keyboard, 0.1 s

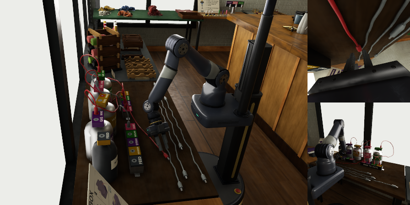R 101 846 1035, 34 71 -62, 88 -1 47, 25. Base. Camera 891, 3 49 87, 100 -6 0

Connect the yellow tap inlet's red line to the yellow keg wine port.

> d3 f4 s5
